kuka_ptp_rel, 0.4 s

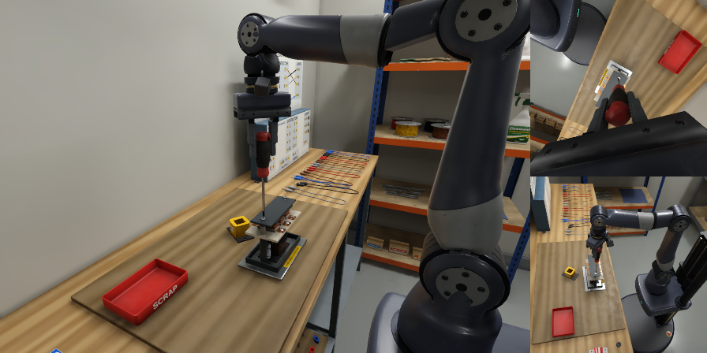R joints 8 13 72 0 96 39, 444 -51 326, 0 0 -100, 73 69 0, 33. Torso joints 480. Base. Camera 194 477 489, 39 -85 -36, -91 -42 -1

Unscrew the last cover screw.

PTP_REL {A1 -0.20, A2 0.21, A3 -0.22, A4 -0.14, A5 -0.05, A6 50.22}
GRIP(0.0)
